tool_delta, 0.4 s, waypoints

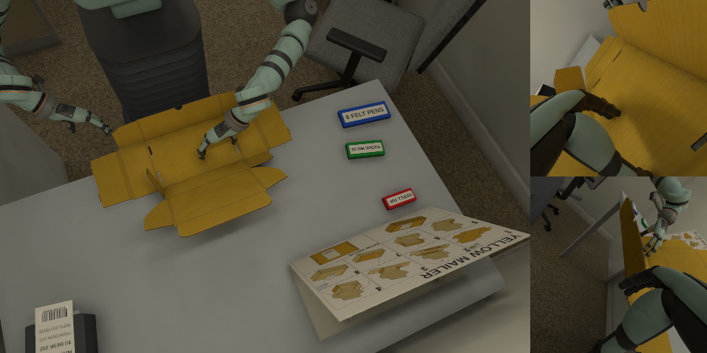R -418 932 500, 11 99 -11, 99 -11 -6, 81, tips 12 -10 103, 18 89 104, 3 89 105. L -71 947 465, 2 100 -9, 91 2 42, 80, tips 14 6 103, 17 -82 106, 3 -90 105. Base. Camera 1760, 6 93 38, 100 -6 0

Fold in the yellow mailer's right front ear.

R513523512497500510500t500500500i500500500m501500500 L502501509497500501485t501499500i503509502m500501500 B500500500
